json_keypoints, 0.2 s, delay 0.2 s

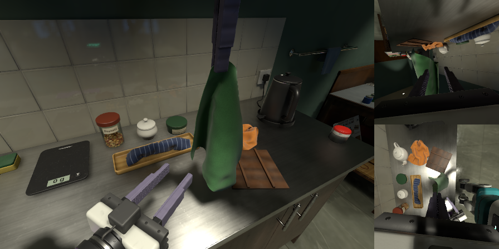R 414 -226 1298, 12 -7 -99, -98 17 -13, 2. L 392 -122 1071, 57 -81 -11, 82 58 0, 50. Base. Head -25 33. Camera 151 -38 1373, 76 -35 -55, -42 -91 0
{"right": {"points": [399.9, -217.3, 1417.4, 424.6, -227.8, 1299.9, 402.9, -224.0, 1297.1]}, "left": {"points": [323.6, -24.7, 1084.5, 420.7, -102.2, 1071.0, 363.6, -142.3, 1071.3]}, "base": [0.0, 0.0, 0.000], "head": [-0.436, 0.578]}

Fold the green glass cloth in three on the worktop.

{"right": {"points": [399.9, -217.3, 1417.4, 425.5, -228.0, 1300.0, 402.0, -223.9, 1297.0]}, "left": {"points": [333.8, -39.9, 1084.0, 428.7, -119.0, 1070.6, 376.1, -156.0, 1070.8]}}
